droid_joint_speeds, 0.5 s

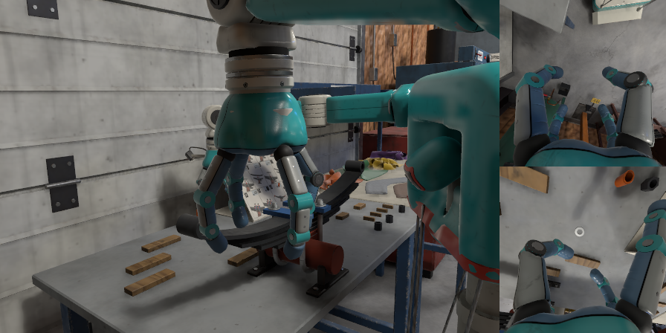R joints 78 47 -68 59 -93 89 -8, 595 -313 123, -1 0 -100, -82 -57 0, 37, tips 0 -25 111, 96 0 108, 0 25 111, -96 0 109. L joints 71 89 -49 117 -73 99 -93, 376 367 261, -1 -1 -100, -78 -63 1, 77, tips 0 45 123, 45 0 123, 0 -45 123, -45 0 123. Torso joints 427. Base. Camera 329 708 381, 17 -97 -17, -99 -17 -3

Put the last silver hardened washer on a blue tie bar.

[-0.19, -0.15, -0.07, -0.15, -0.10, -0.26, -0.07, 0.71, 0.000, 0.000, 0.000, 0.000, 0.000, 0.000, 0.000, 0.000, 0.000, 0.000, 0.000, 0.000, 0.00, 0.00, 0.00, 0.00, 0.00, 0.00, 0.00, 0.39, 0.000, 0.000, 0.000, 0.000, 0.000, 0.000, 0.000, 0.000, 0.000, 0.000, 0.000, 0.000, 0.000, 0.001, 0.000, 0.000]
